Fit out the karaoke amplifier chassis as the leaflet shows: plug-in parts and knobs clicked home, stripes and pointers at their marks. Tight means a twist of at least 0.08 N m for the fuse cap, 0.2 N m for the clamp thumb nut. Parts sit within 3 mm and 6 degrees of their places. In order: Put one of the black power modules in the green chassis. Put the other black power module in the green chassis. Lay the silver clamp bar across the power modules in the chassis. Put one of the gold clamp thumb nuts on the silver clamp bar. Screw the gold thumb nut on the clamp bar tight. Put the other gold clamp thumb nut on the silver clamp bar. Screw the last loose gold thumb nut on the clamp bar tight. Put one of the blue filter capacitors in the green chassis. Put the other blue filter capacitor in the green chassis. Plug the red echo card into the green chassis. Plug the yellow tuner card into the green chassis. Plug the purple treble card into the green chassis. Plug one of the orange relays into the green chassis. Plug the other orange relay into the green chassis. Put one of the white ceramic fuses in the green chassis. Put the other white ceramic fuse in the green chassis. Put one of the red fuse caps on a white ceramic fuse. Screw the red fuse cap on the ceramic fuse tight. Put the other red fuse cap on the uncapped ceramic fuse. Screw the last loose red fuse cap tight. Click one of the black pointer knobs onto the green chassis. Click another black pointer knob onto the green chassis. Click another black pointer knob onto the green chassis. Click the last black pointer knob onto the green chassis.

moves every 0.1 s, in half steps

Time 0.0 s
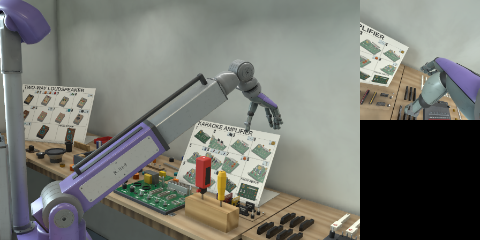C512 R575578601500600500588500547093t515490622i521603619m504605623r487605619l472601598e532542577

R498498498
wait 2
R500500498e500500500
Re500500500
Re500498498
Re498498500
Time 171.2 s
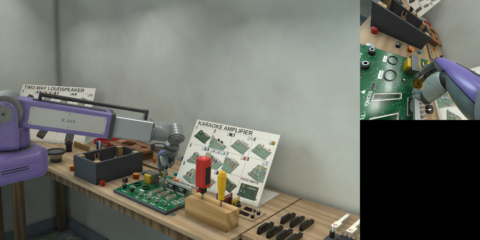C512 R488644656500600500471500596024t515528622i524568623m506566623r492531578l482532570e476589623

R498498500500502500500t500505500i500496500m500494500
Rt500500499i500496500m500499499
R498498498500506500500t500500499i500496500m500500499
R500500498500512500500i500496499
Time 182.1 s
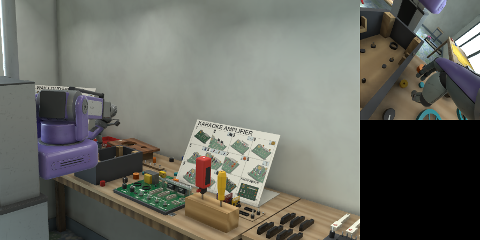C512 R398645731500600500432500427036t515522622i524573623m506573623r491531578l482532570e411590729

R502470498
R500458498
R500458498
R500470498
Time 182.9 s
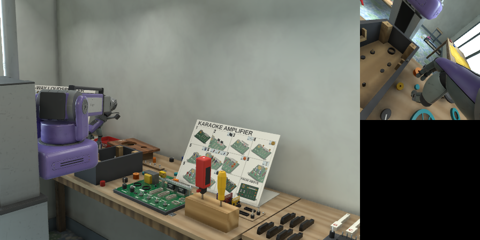C512 R398637731500600500432500427036t515522622i524573623m506573623r491531578l482532570e412583729

B500513500
B500527499
B500540499
B499550499
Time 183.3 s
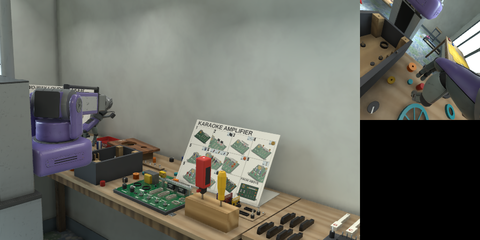C512 R390637740500600500431500427036t515522622i524573623m506573623r491531578l482532570e404583736

B499557499
B499560499
B499559499
B499555499
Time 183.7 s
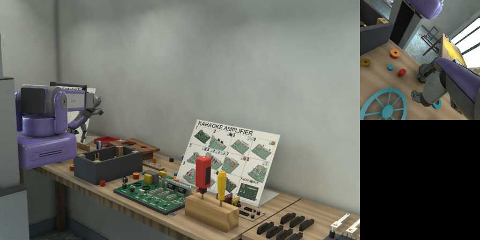C512 R372637757501600500431500427036t515522622i524573623m506573623r491531578l482532570e387583753

B499546500
B499535500
B500520500
hold
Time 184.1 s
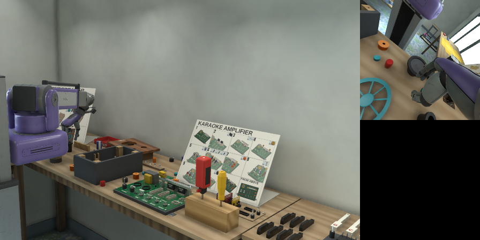C512 R363637765500600500431500427036t515522622i524573623m506573623r491531578l482532570e376583763

hold
hold
hold
hold
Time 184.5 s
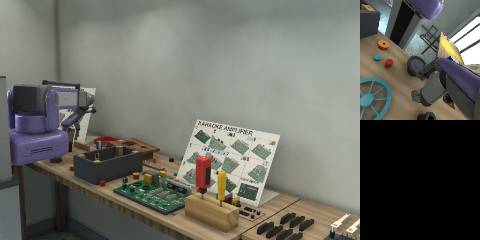C512 R363637765500600500431500427036t515522622i524573623m506573623r491531578l482532570e376583763

hold
hold
R495496476
R490494450
R483494417
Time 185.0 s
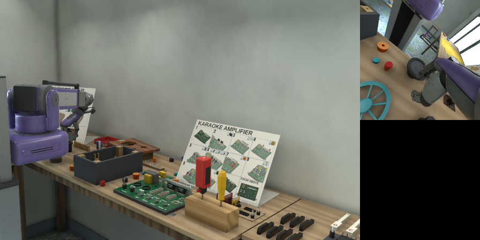C512 R362637761500600500431501427036t515522622i524573623m506573623r491531578l482532570e375582759

R487496403
R517498407
R555500422
R588500447
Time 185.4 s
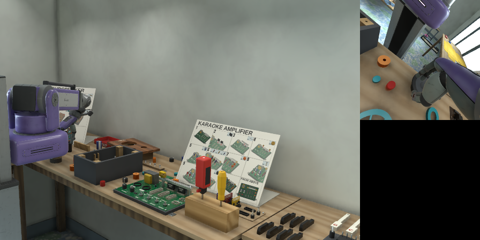C512 R364636743500600501431501427036t515522622i524573623m506573623r491531578l482532570e377582741

R605500468
R611500480
R613504482
R603512470
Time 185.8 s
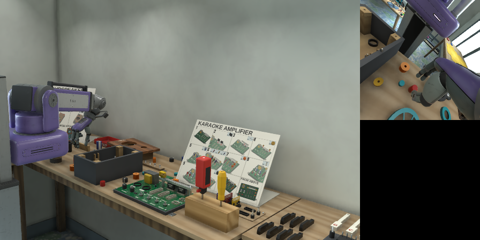C512 R383637738499600501431500428036t515522622i524573623m506573623r491531578l482532570e394582737

R590520459
R559530466498498498500
R533538483
R512530496
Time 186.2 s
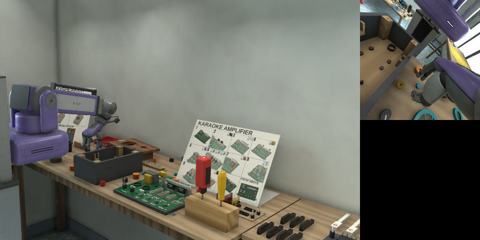C512 R398643732499600500432500427036t515522622i524573623m506573623r491531578l482532570e404587732

R504516498
hold
R502500500
R502500500
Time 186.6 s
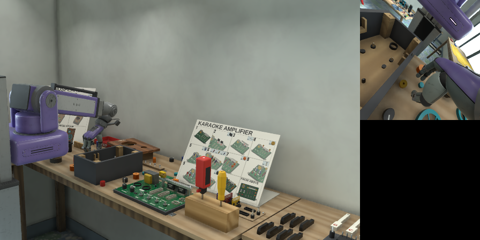C512 R398645732500600500432500427036t515522622i524573623m506573623r491531578l482532570e404589733

hold
hold
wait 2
R513508482
R523520469
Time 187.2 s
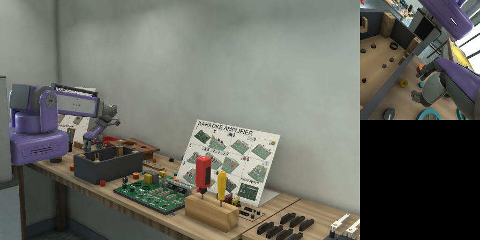C512 R399645732500600500432500427036t515522622i524573623m506573623r491531578l482532570e404589732

R523542469
R513558480
R506554492
R502538496
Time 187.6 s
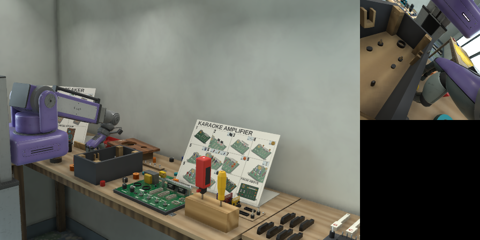C512 R402656727500600500432500427036t515522622i524573623m506573623r491531578l482532570e407597729

R500518498
R500506498
hold
hold
Rt500503500i500495500m500496500
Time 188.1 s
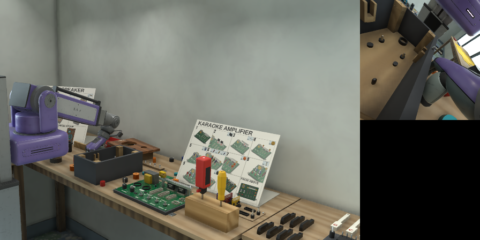C512 R402658727500600500432500427036t515522622i524573623m506573623r491531578l482532570e407600729

Rt500505500i500493500m500494500
Ri500493500m500494500
Rt500504500i500493499m500494499
Rt500504500i500493499m500494500
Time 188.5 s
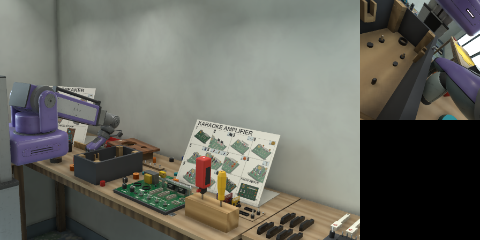C512 R402658727500600500432500427022t515527622i524563623m506566623r491531578l482532570e407600729

Rt500504500i500494499m500495500
Rt500499500i500501500m500495500
Rt501504499i500501500m500498499
Rt501510497i499498499m500497498r500499497l501500498
